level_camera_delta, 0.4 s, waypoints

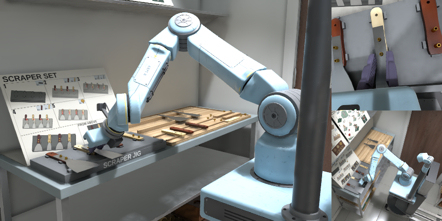R -208 315 975, -54 71 45, 64 0 77, 20. Base. Camera 363, 0 20 98, 100 0 0

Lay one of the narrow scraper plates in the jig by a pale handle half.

R500501500500500500512
